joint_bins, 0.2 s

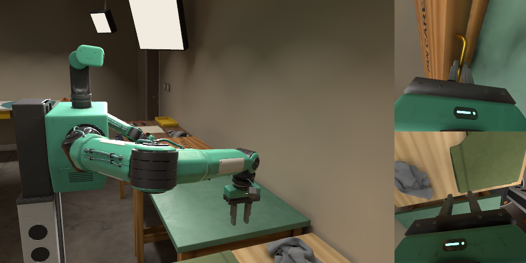R joints 113 66 -121 103 -83 79 -58, 554 -420 141, 0 0 -100, -100 -4 0, 36. L joints 78 106 -108 125 18 -25 -20, 461 547 77, 79 6 -61, -61 -4 -80, 10. Torso joints 648. Base. Camera 150 -1209 648, 29 93 -24, 96 -29 3

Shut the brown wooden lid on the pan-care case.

128 128 128 128 128 128 128 84 129 128 127 129 126 127 129 53 128 128 128 128
